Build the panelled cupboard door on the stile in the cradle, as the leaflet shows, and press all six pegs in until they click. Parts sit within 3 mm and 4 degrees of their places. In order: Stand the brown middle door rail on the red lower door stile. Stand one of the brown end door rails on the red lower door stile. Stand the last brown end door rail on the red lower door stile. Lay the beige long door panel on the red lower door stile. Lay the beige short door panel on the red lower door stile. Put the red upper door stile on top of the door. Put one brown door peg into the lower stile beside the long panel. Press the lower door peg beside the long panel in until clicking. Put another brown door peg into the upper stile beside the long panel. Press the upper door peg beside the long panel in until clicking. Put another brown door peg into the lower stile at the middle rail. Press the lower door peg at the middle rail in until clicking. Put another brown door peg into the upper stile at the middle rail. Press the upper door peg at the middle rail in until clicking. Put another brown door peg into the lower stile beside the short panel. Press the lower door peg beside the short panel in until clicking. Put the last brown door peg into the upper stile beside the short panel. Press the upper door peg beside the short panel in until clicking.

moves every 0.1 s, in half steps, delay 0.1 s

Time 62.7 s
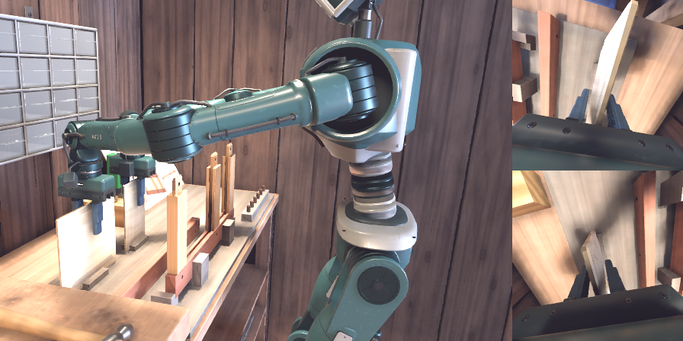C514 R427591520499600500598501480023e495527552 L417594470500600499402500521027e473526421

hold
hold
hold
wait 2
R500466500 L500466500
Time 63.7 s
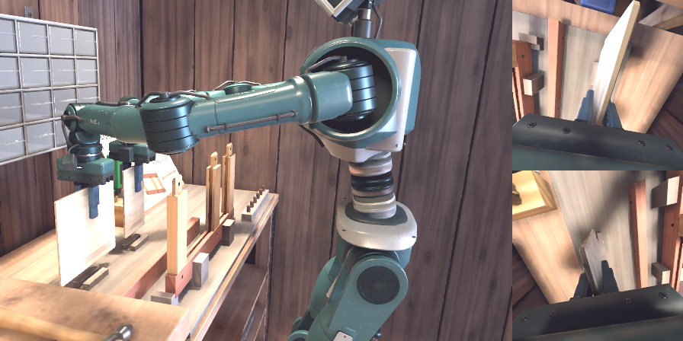C514 R427579520499600500598501480016e494522556 L418582469500600499402500521016e473521419

R545418519 L545414516e500464479
R559426523 L557422520e503464476
R566430525 L563426522
R569434525 L568430524
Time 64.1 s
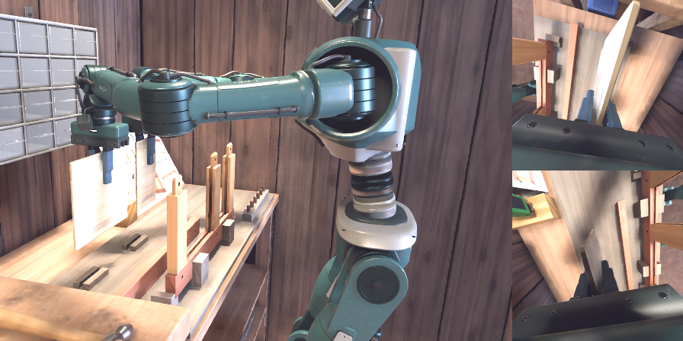C514 R436562524498600500598502480016e496516571 L426563473500600499402500521016e473514414

R568432524e522466560 L569430525
R568432524e521450556 L569430525
R566432522 L568428524
R567430520e511484525 L568430524e500450503
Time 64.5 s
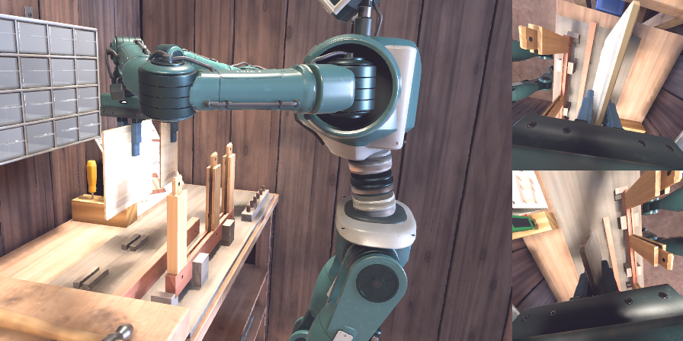C514 R451547529498600500598502480016e501510584 L441548478499600499402500521016e473508412

R565426515e531414542 L566428525500500500500e502426506
R566426512e539384543 L567430527e507422505
R562424511e538406533 L568432524e509430511
R552438506e530438519 L555442521e508448509
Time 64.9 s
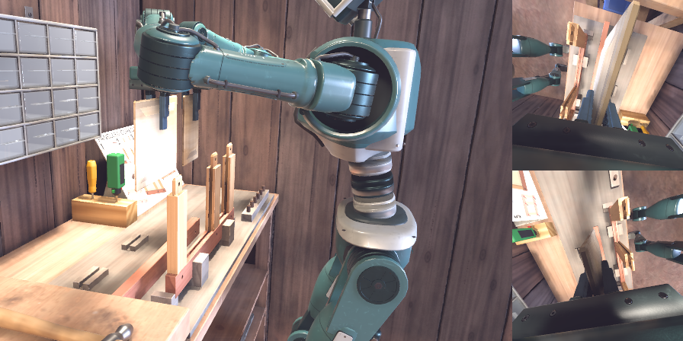C514 R465532533498600500598502480016e507495594 L455534483499600499402500521016e474495413

R538454504e522458513 L540458516e508460509
R523472502 L523474509e507468505
R510486499 L511486504e506480500
L504494502e504488499
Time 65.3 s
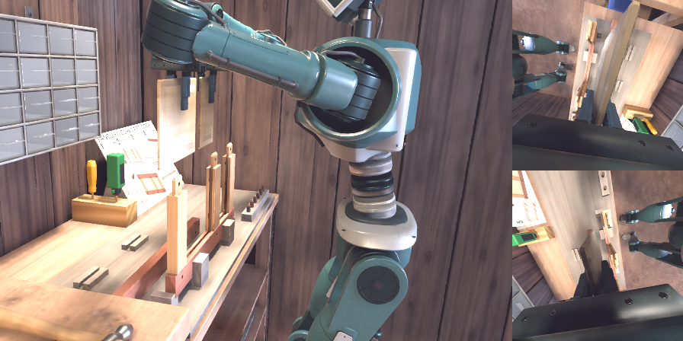C514 R474522534499600500598501480016e512485597 L464524486499600499402500521016e475485414

R500498500
hold
hold
hold
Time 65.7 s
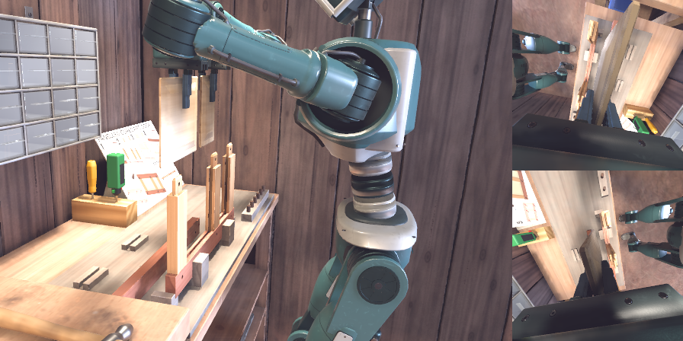C514 R474522534499600500598501480016e512485597 L465524486500600499402500521016e476484414

hold
R520502496 L520502496
R542506491 L542504491
R551506488 L551506488
R546506490 L546506490
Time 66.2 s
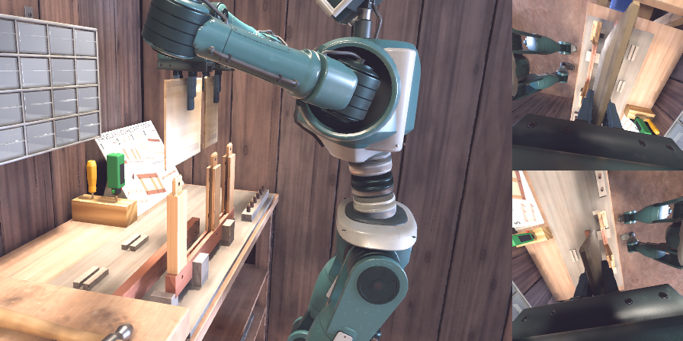C514 R478522533499600500598501480016e513486598 L469525486499600499402500520016e476484413

R529512494 L529510494
R512518498 L512514498
R503526500 L503524500
R500532500 L500532500
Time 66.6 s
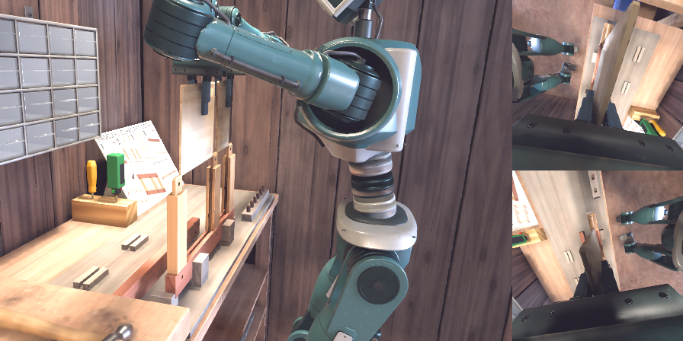C514 R485525532499600500598501480016e514487600 L475527484499600499402500521016e477485411

R500536500 L500536500
R500534500 L500534500
R500522500 L500520500
hold
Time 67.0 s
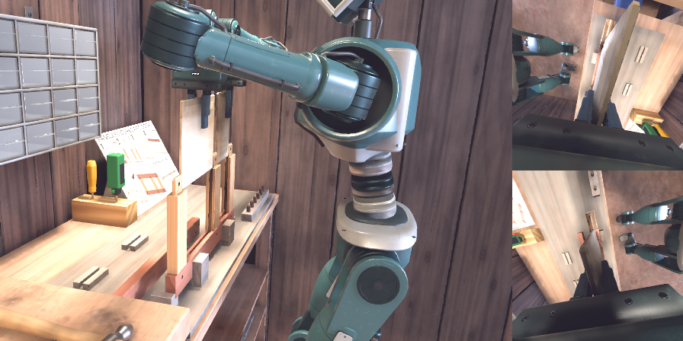C514 R485533532499600500598501480016e514490601 L475535484500600499402500521016e476489410

hold
hold
hold
R500532500e501508504 L500530500e499510496
R500566500 L500564500e496524495
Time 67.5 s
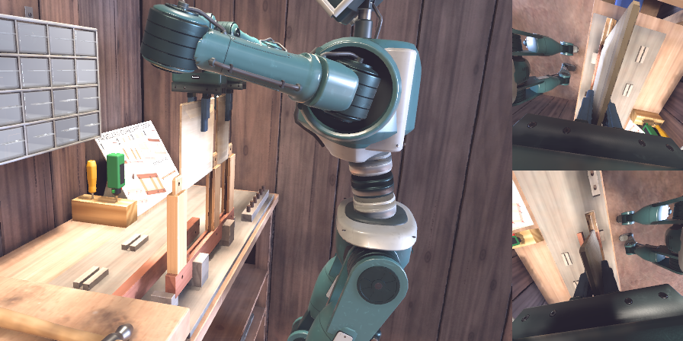C514 R485534532499600500598501480016e514491601 L475536484500600499402500521016e476490410

R501582502 L500582500e495534497
R498580501 L500580500
R500578500 L500578500
R500578500 L500576500
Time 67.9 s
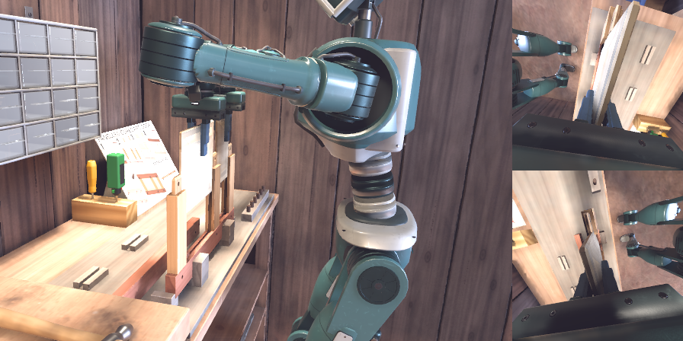C514 R484550532499600500598501480016e513498602 L475552484500600499402500521016e475496410

R500580500 L500576500
R500578500 L500576500
R500564500 L500564500
R498550501e499520498 L500550500e500518506
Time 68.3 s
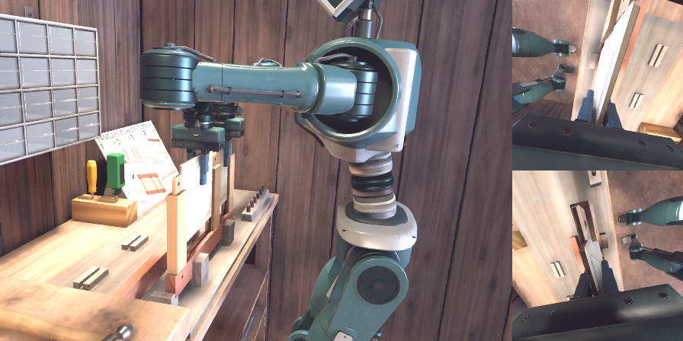C514 R484567532499600500598501480016e512507602 L475569484500600499402500521016e474505410

R498540501e500514500 L500538500
R500530500e500512500 L500528500
R500516500e499504498 L500514500
Re499498498
